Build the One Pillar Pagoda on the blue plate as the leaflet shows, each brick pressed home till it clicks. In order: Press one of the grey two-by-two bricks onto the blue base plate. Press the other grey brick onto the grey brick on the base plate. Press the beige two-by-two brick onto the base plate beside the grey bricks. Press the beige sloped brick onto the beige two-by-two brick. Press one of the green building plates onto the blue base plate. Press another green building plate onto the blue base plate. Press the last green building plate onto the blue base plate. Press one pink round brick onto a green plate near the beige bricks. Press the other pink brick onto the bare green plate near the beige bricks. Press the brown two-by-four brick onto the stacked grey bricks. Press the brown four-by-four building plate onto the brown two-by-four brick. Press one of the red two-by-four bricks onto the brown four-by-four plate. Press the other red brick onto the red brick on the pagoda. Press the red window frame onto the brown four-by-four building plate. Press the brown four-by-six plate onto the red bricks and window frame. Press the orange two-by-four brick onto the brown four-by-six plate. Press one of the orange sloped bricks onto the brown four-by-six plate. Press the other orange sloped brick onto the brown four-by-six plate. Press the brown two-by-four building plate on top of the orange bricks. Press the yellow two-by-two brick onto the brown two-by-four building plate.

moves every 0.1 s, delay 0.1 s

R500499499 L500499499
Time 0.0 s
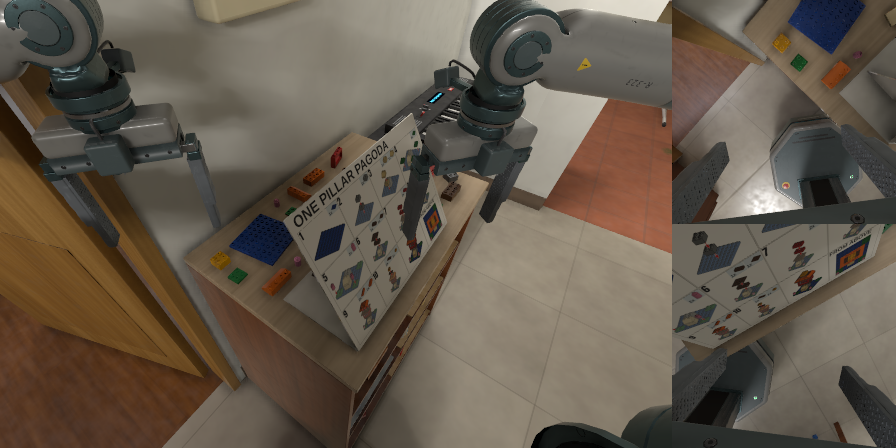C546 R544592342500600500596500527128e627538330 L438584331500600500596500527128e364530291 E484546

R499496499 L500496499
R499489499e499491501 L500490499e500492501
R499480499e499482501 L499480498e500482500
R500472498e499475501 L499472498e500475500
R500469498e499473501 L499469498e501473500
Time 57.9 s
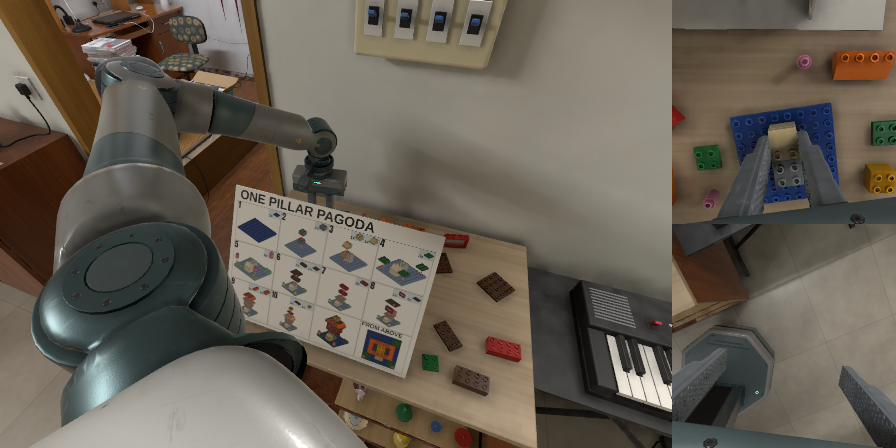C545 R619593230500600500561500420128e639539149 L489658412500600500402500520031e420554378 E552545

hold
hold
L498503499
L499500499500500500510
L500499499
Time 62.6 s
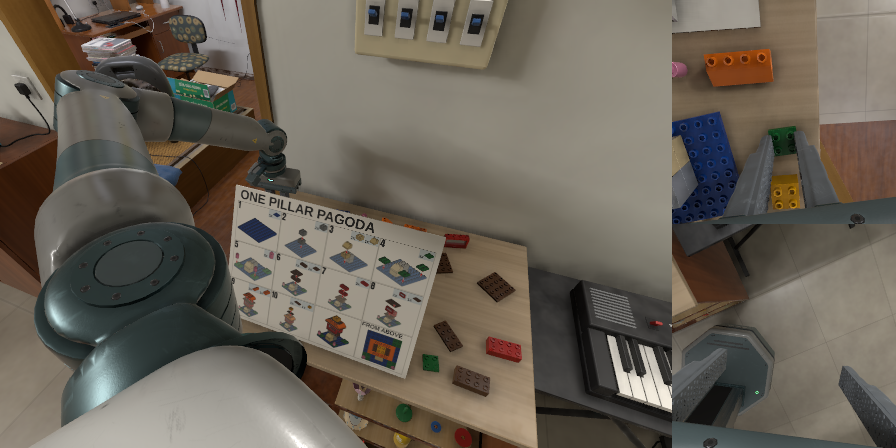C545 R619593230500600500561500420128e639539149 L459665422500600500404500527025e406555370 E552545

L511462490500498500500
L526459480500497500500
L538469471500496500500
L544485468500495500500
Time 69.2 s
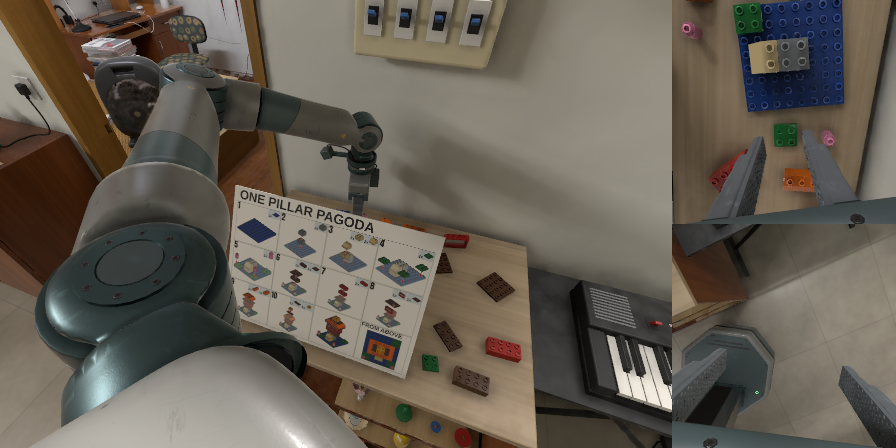C545 R618594230500600500561500420128e638539148 L514656410500600500517500599042e439557384 E552545

L500502499
hold
L499499499501500500500
hold
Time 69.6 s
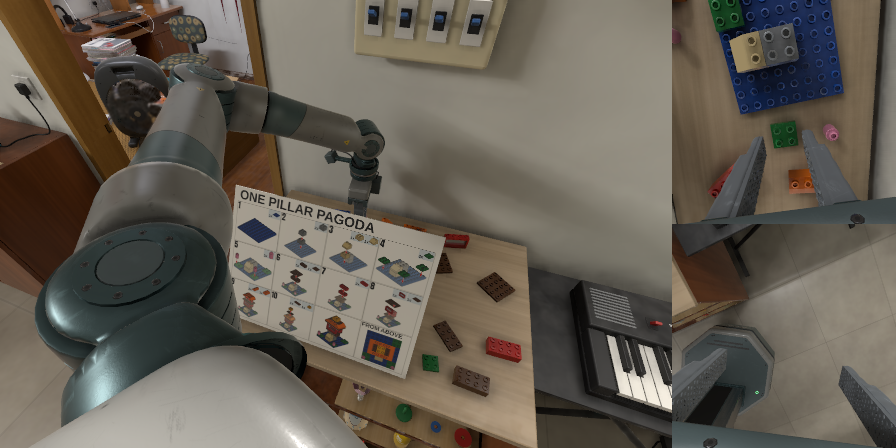C545 R618593230500600500561500420128e639539148 L515659410500600499525501597042e441558385 E552545

hold
L500505499
L500510499
L500514499
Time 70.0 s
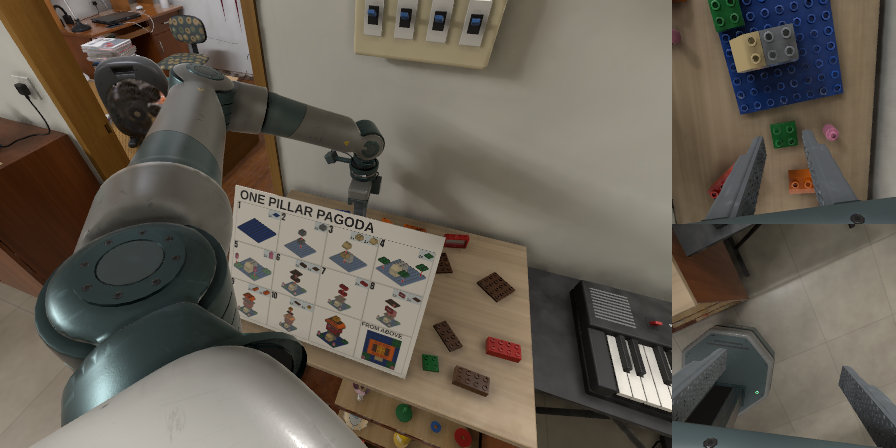C545 R619593230500600500561500420128e639539148 L515659410500600500525500597042e441558385 E552545

L500512500
L499508499
L500504499
hold
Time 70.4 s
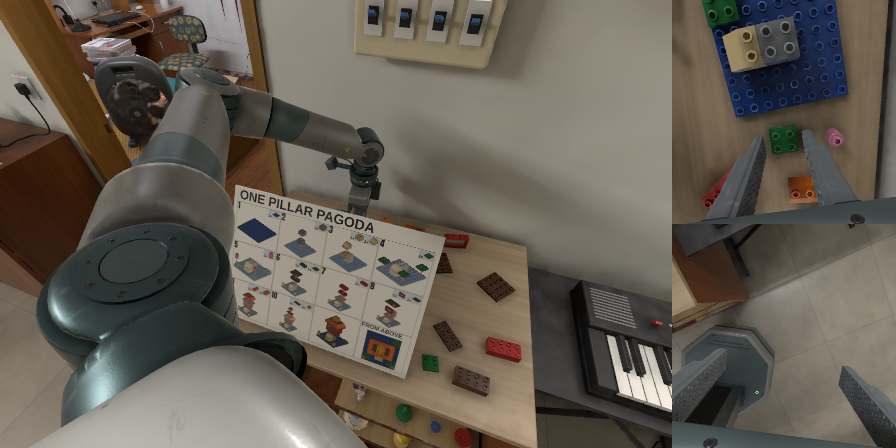C545 R619593230500600500561500420128e638539148 L515664410500600500525500597042e442560385 E552545

hold
hold
L499499499500500500460
L499499499500500500460
L499499499500500500460
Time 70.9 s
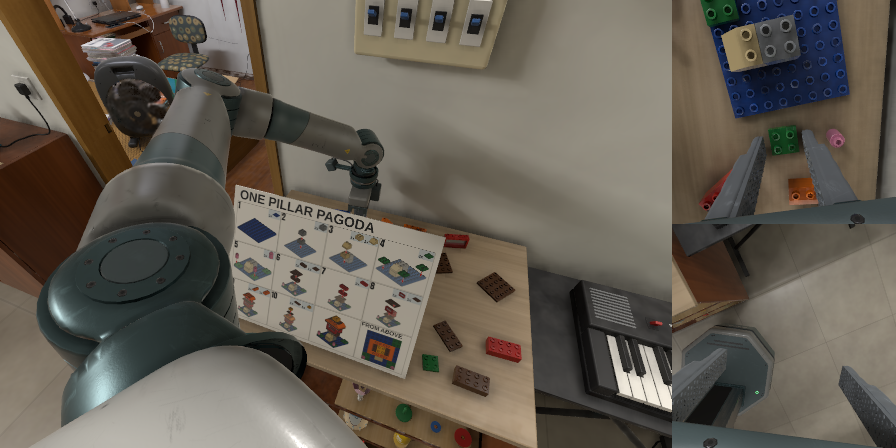C545 R619593230500600500561500420128e639539148 L516665410500600500525500597040e443560385 E552545

hold
L499491499
L498478498500499500500
L490467496500498500500
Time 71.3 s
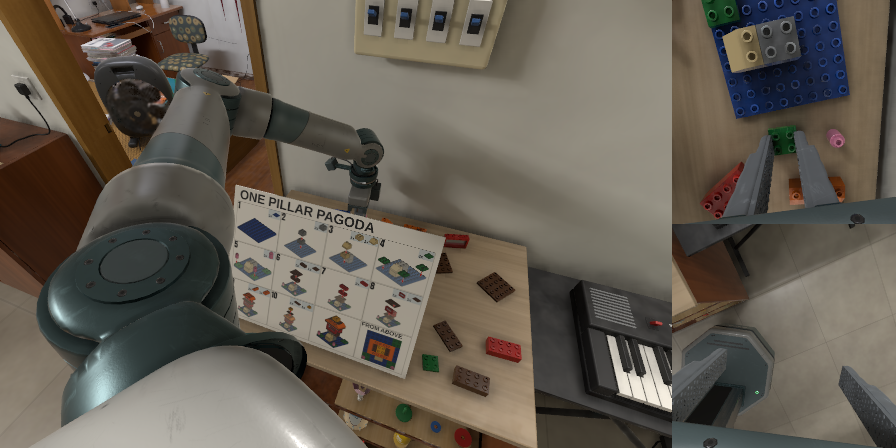C545 R618593230500600500561500420128e638539148 L515663410500600500525500597025e442560385 E552545

L478463492500497500500
L467471488500496500500
L463485486500496500500
L469503488499497500500
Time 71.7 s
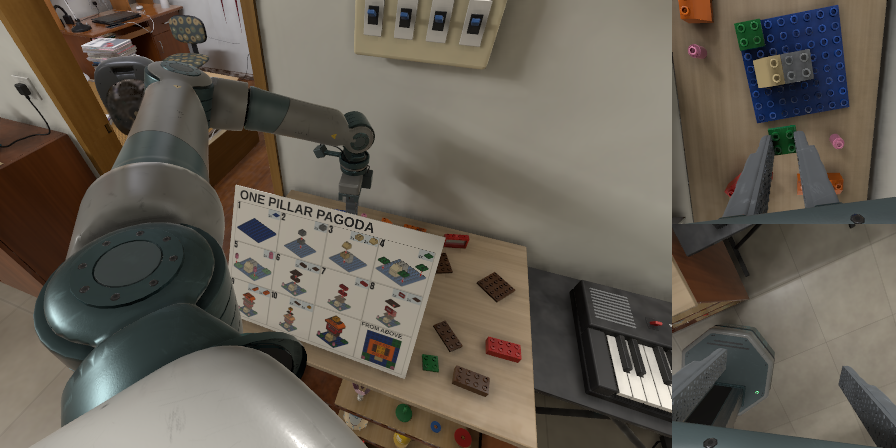C545 R618593230500600500561500420128e638539148 L508652408500600501521499598025e433556383 E552545

L480517492499498500500
L490520496
L496513498500499501500
L499504499
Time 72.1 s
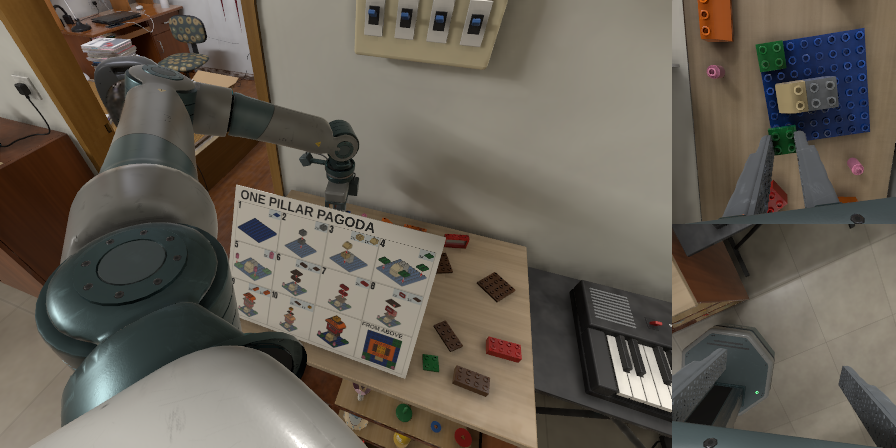C545 R619593230500600500561500420128e639539148 L501657405500600499519500598025e426557380 E552545

hold
hold
hold
hold
hold
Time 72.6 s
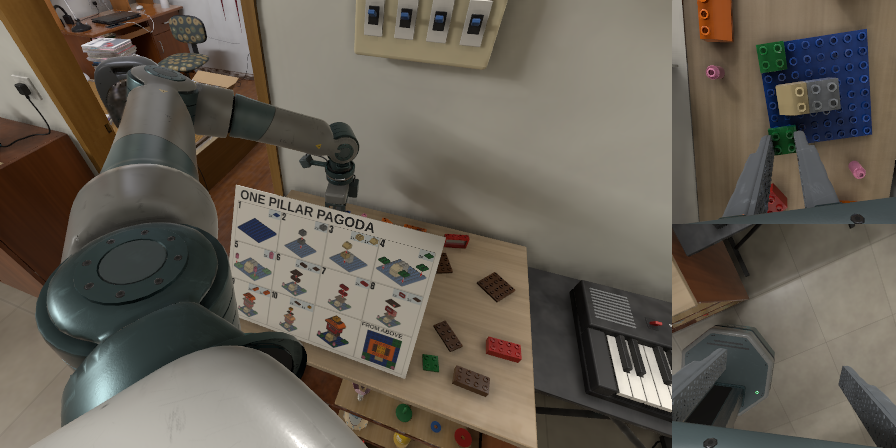C545 R619593230500600500561500420128e639539148 L501658405500600500518500598025e427557380 E552545

L499499499
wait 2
L500504498
L501509498
L501512498501501499500
L501510499
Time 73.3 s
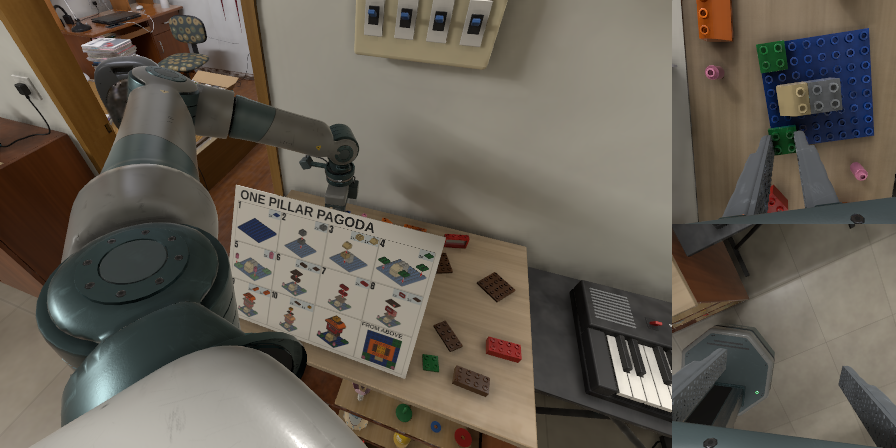C545 R619593230500600500561500420128e639539148 L501659405499600500518500598025e427557381 E552545

hold
L501502498500500500500
L500500499
L500500501
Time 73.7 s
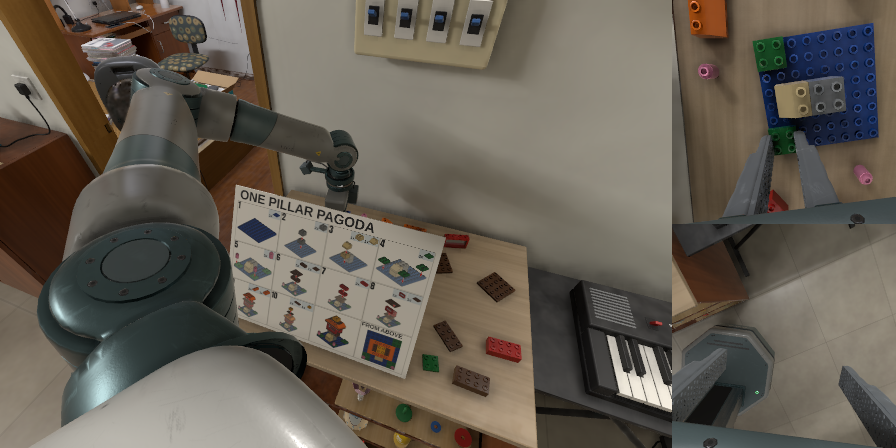C545 R619593230500600500561500420128e639539148 L501662405500600500519500598025e428558381 E552545

L498500500
L497500499
L498504498
L498507499
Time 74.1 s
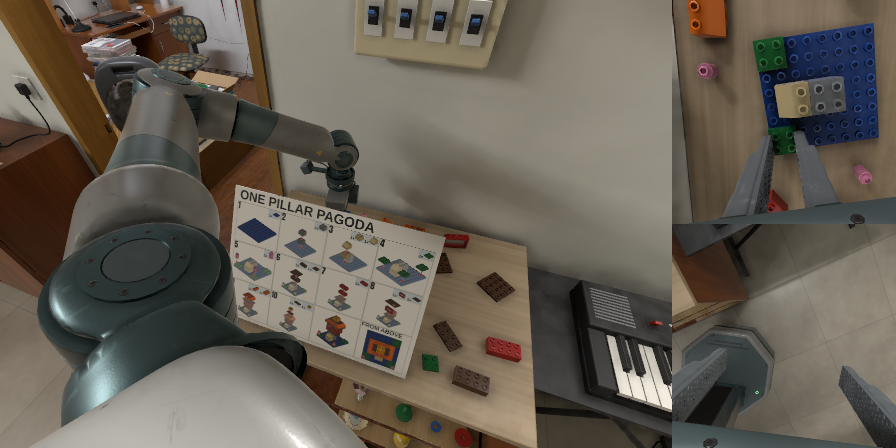C545 R619594230500600500561500420128e639539149 L501662405500600500519500598025e428558381 E552545

L499510500
L498510500499500500500
L498509500
hold
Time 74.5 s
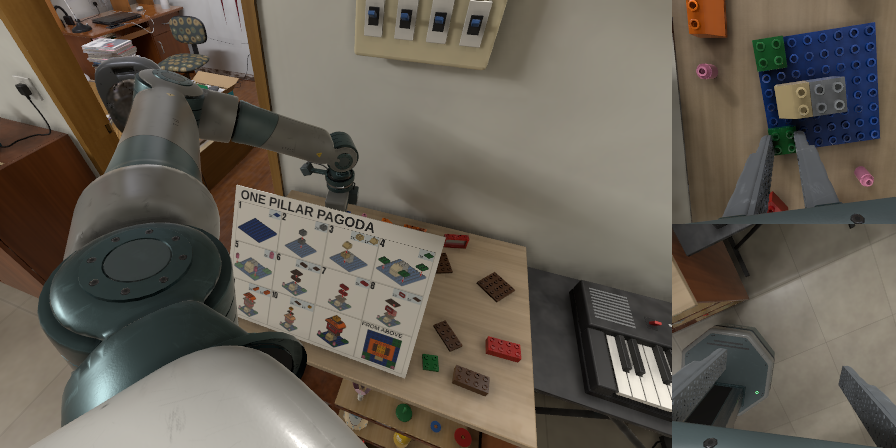C545 R619594230500600500561500420128e639539149 L501663406500600500519500598025e428559382 E552545

hold
hold
L498504499
L499500499500500500510
L499499499
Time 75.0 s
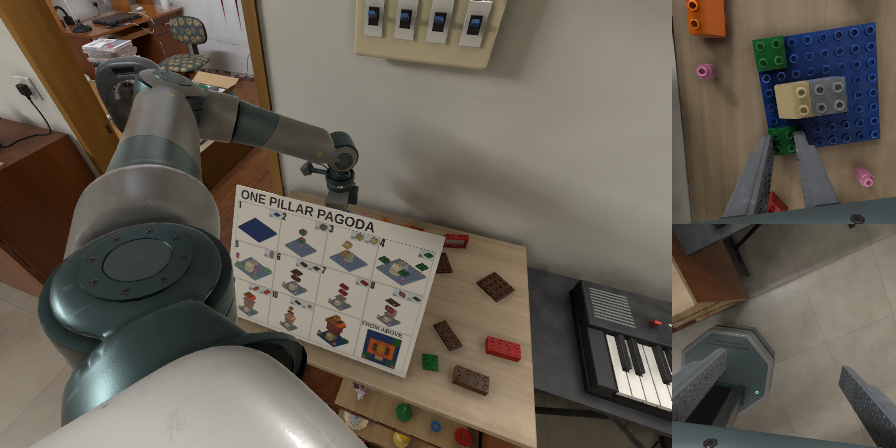C545 R619594230500600500561500420128e639539149 L501663406500600500519500598025e428559382 E552545

hold
hold
L500496497e504495502
L506490494500502500500e505496502
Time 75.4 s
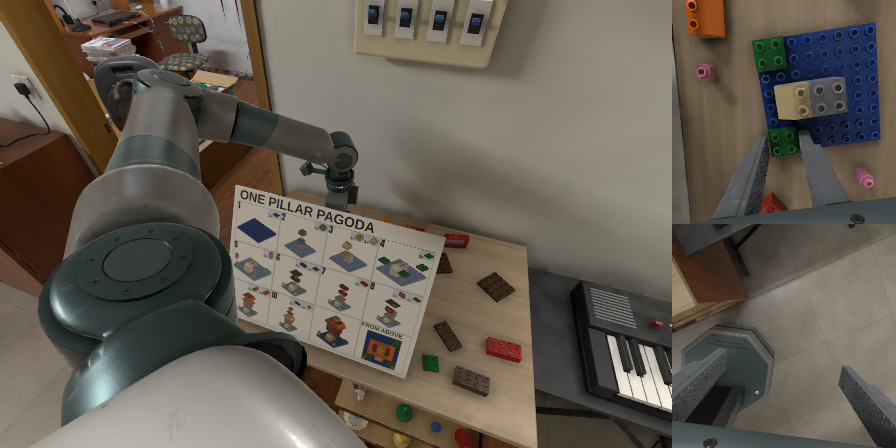C545 R619593230500600500561500420128e639539148 L501663405500600500519500598035e428559381 E552545

L515485488500505500500e510495504
L530484477500511501503
L543486466501516501506
L554490458501520502500
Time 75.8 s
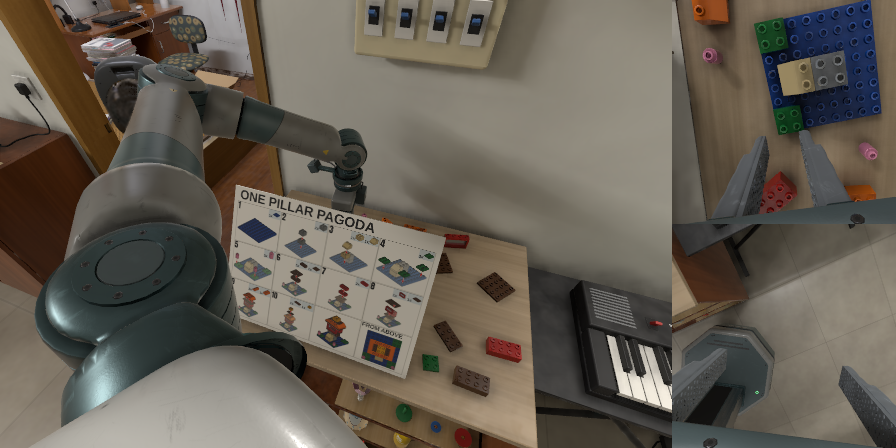C545 R619593230500600500561500420128e639539148 L508659400500600500527500596041e430557382 E552545

L557493455501522502503
L557497453500525502500e559502512
L557498453500527501500e562503509
L556499451500530500500e562503506
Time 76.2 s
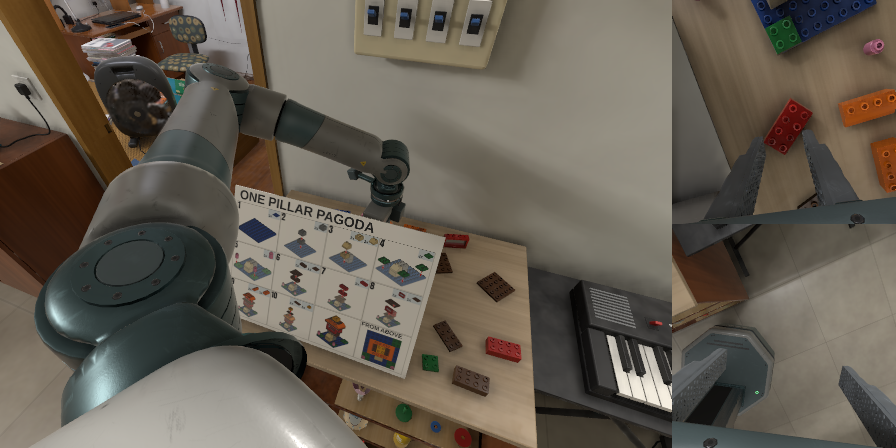C545 R619594230500600500561500420128e638539148 L527657385498600502552500585044e447558386 E552545

L554499450499534499500e561504503
L550500449498540498500e558504500
L546500449497545498503e554503498
L539499450496549498500e546502497
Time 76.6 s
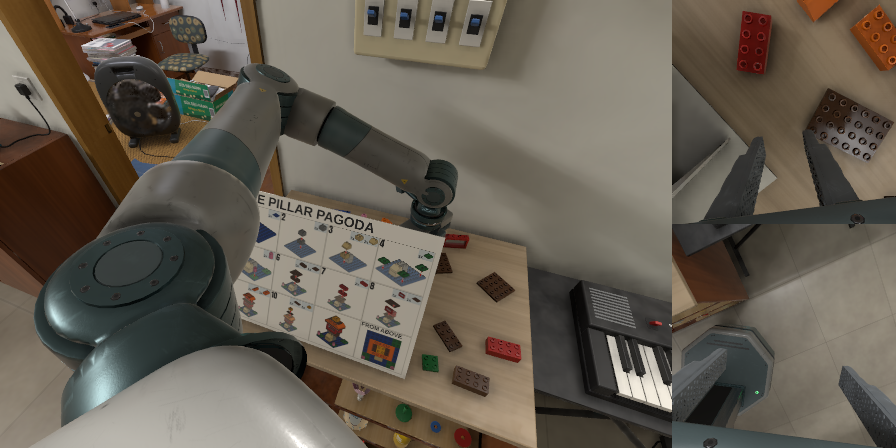C545 R618594230500600500561500420128e638539148 L546657368499600501583500556044e467559388 E552545

L530499453495551498500e539501496
L521498457494552499500
L514498460494552500500
L508498462494553500500
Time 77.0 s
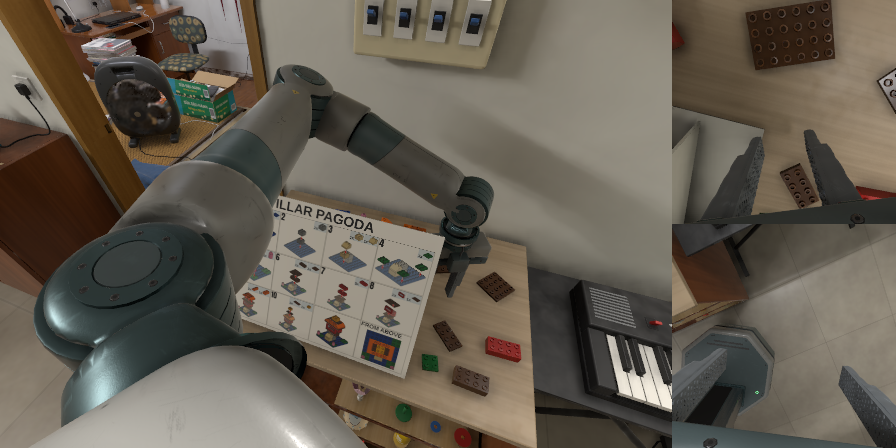C545 R618593230500600500561500420128e638539149 L556657352499600496600500497047e482559387 E552545

L503498464495553501500
L499497465496555502500e530497493
L495498466497555502500e531495492
L492497467498556501500
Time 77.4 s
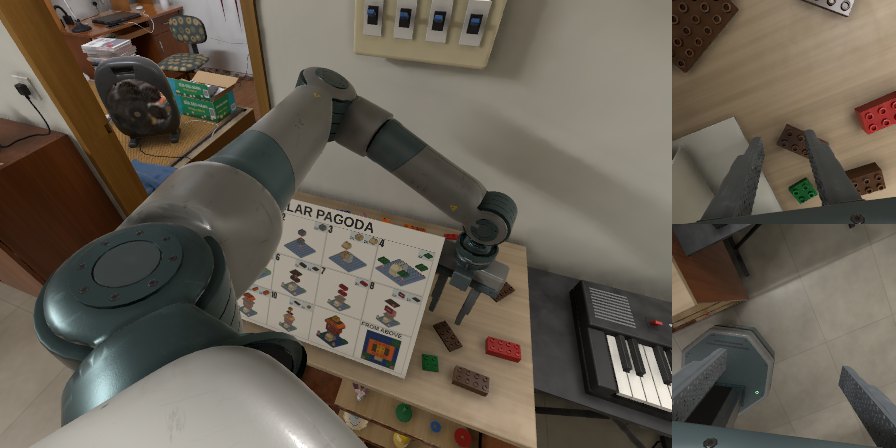C545 R618593230500600500561500420128e638539148 L558656339494599492578500437047e492559384 E552545

L489498467499555501500
L485498467500555499500
L483498468501553497500
L480499469500548494500e508499497
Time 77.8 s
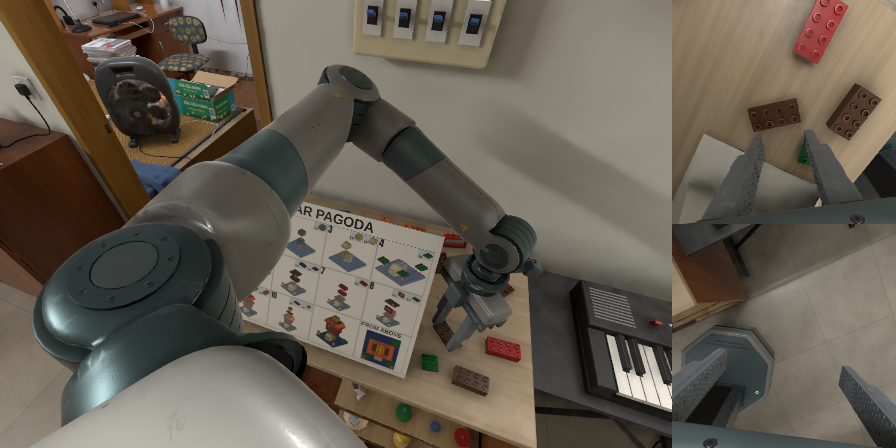C545 R618594230500600500561500420128e638539149 L554656328490599497521500402047e501558382 E552545

L480501472500541492500
L482506479499529492500
L488509486499518494500
L493508494
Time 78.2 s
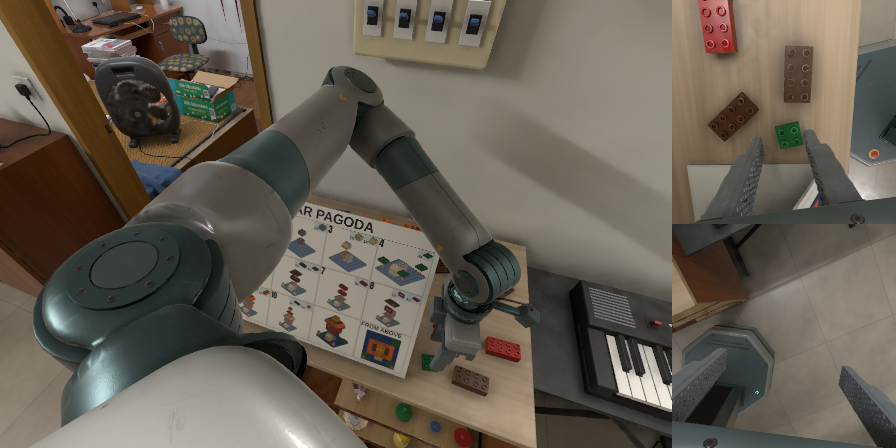C545 R618594230500600500561500420128e638539149 L548657319498600501475500403047e502558382 E552545

L497505497499503499500
hold
hold
hold
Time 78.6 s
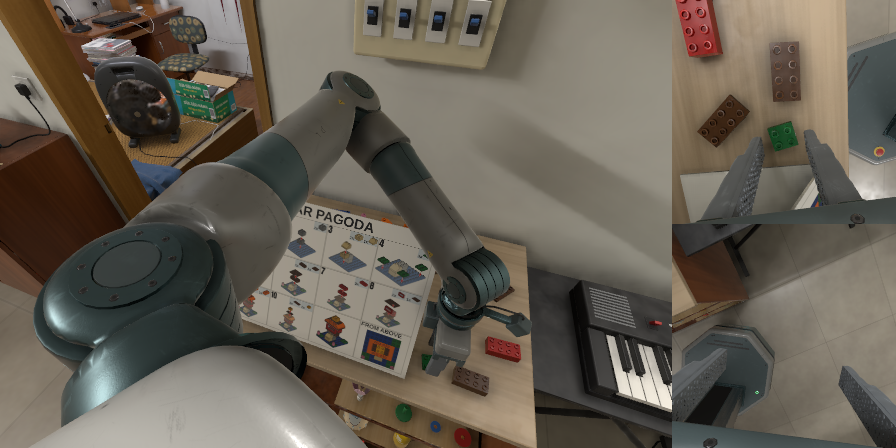C545 R618594230500600500561500420128e638539149 L547659318500600500471500404047e501560382 E552545

hold
L499499500
L499499501
hold
L498499501
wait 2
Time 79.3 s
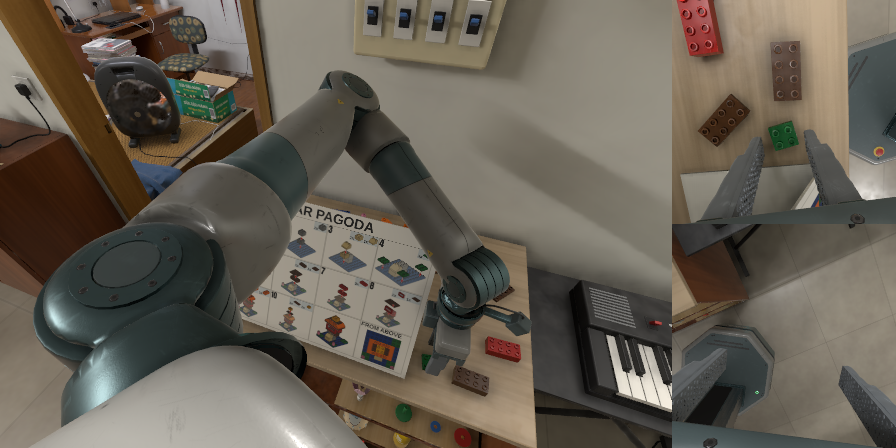C545 R618594230500600500561500420128e638539149 L547659318500600500471500404047e501560382 E552545

hold
L499506500
L499511500
L498514500
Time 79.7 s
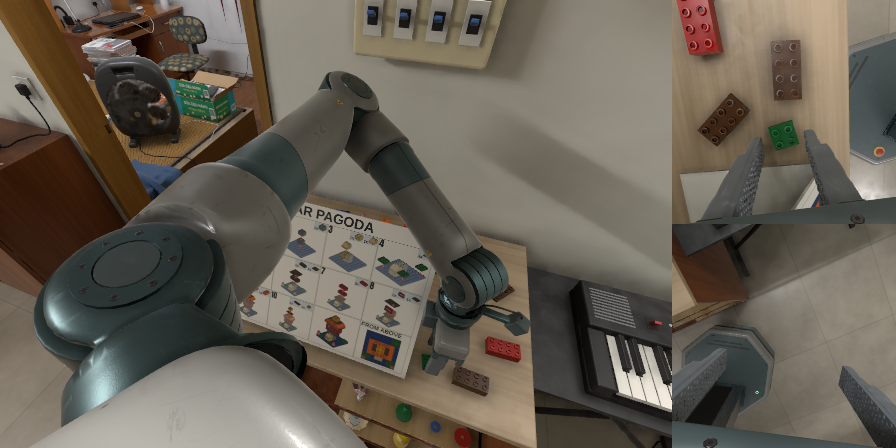C545 R618594230500600500561500420128e638539149 L547660318500600500471500404047e501560382 E552545

L499512500
L498509500
L499505500
hold
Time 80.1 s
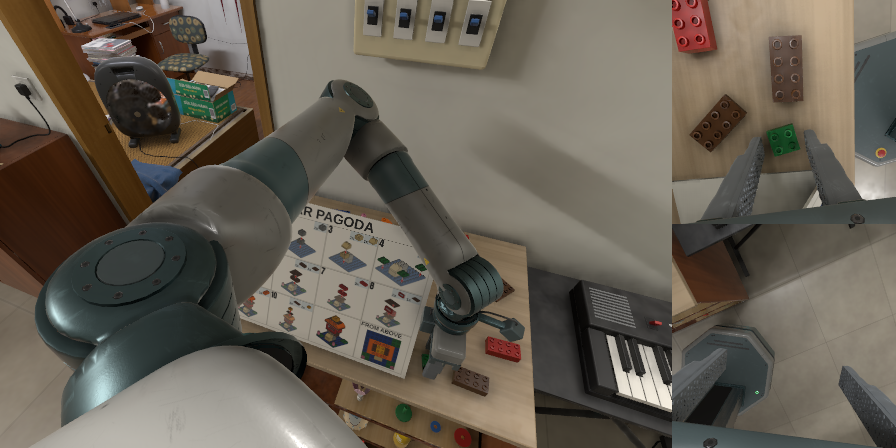C545 R618594230500600500561500420128e638539149 L546664318500600500471500404047e501564381 E552545

hold
L499500500500500500460
L499500500500500500460
L499500500500500500460
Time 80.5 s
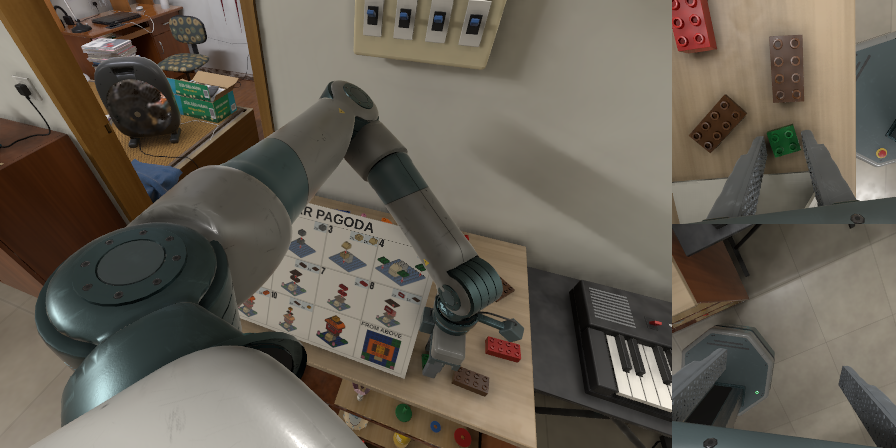C545 R618594230500600500561500420128e638539149 L547665318500600500471500404026e501564381 E552545

hold
hold
hold
L500482500
L501463501e499473503
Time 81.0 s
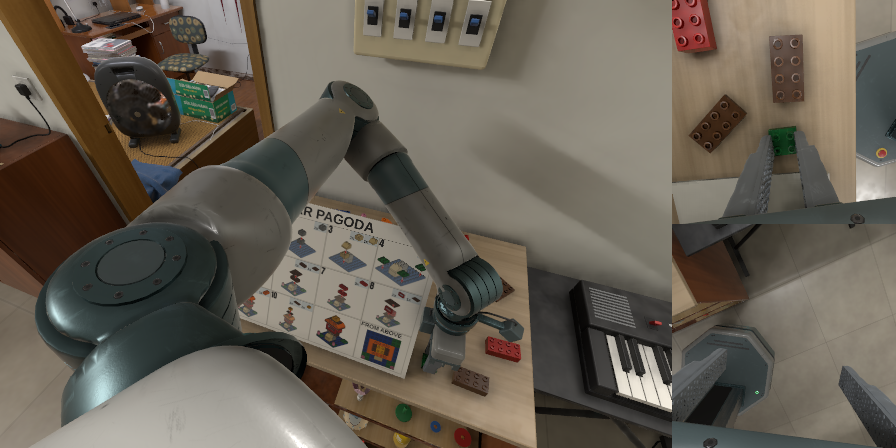C545 R618594230500600500561500420128e638539149 L546665318499600500471500404025e501564381 E552545

L504442504500497500500e497457504
L508433506500494500500
L519434513500488500500
L528444521500482501500
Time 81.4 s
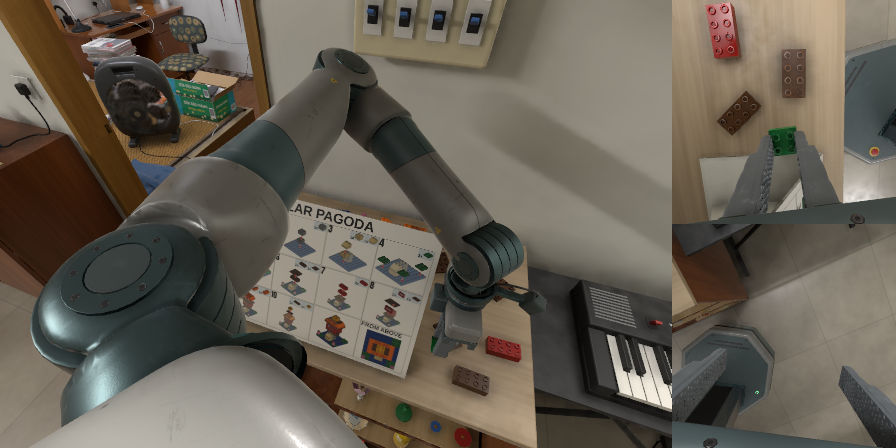C545 R618593230500600500561500420128e638539149 L549645320500600500475500403025e499552383 E552545

L533466537500474501500
L531487551500469500500e488492503
L518505564500465499500e475503507
L502513571501462499500e464508510
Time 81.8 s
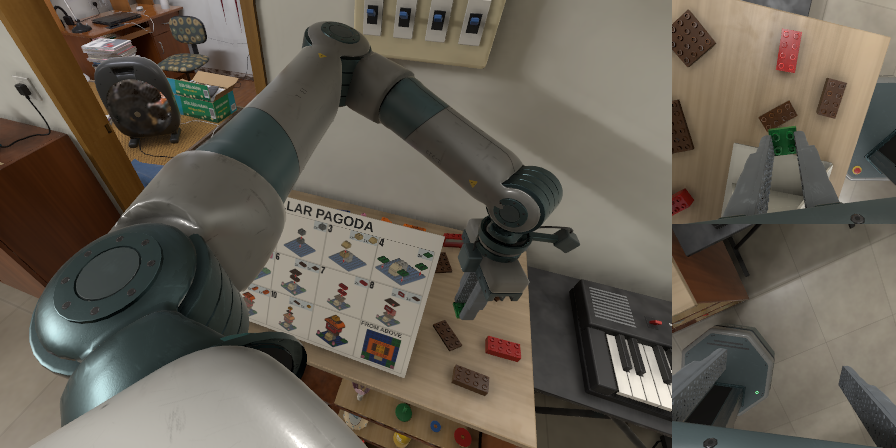C545 R618593230500600500561500420128e638539149 L560634333499600499506500400025e497543383 E552545

L485515573501459499500e454511511
L474513572501458499500e449510510
L467512570501458500500e448510508
L463512568501458500500e449508505
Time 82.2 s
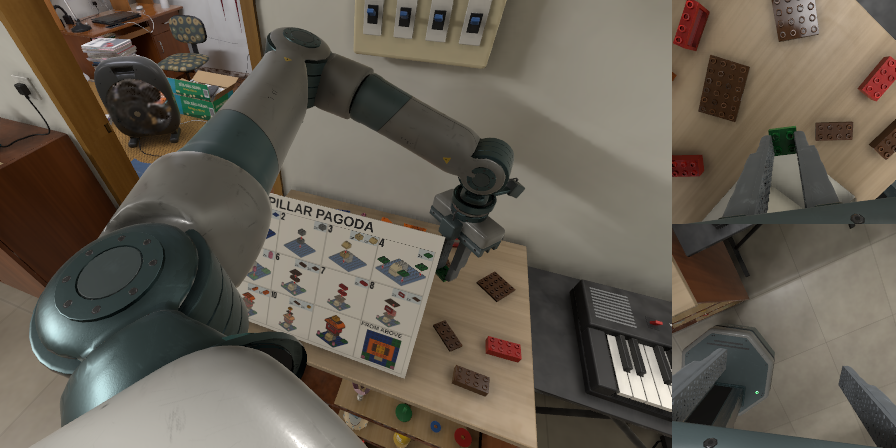C545 R618593230500600500561500420128e638539148 L556639358500600499553499415025e482546387 E552545

L460512566501459500500e450509503
Re500498501 L459511565501460500500e454507501
L458510564501463500500e457506499
L456511564501466500500e462507498
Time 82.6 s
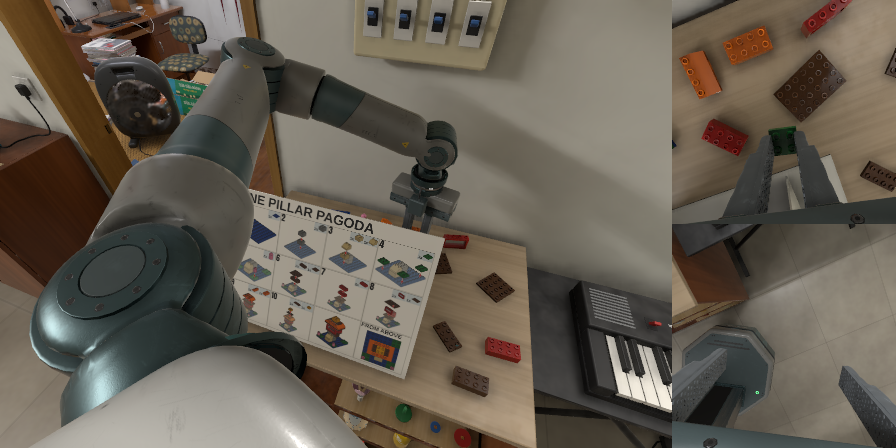C545 R618594230500600500561500421128e638538148 L542644381500600499587500450025e463549388 E552545

Re501503502 L456510563501471500500e465506498
L455511562501477500500e470506497
L454513560500486500500
L452515559
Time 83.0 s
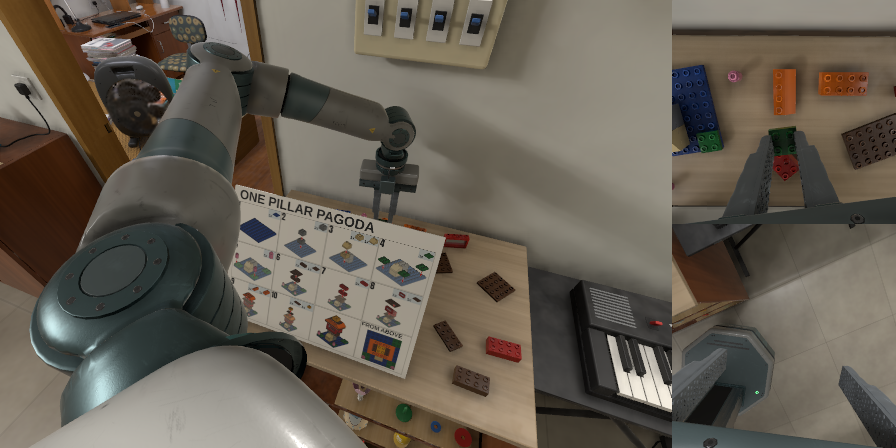C545 R618593230500600500561500420128e638538148 L527648404500600500598500482025e450550387 E552545

L451519557
L452522552
L460524540
L471523527
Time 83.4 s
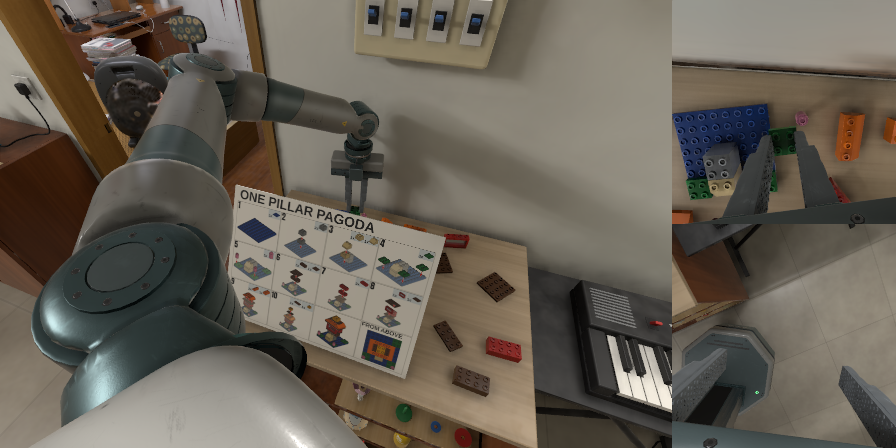C545 R619593230500600500561500420128e639539148 L511655423500600499599500485025e442554385 E552545

L485516514
L494507505
hold
hold
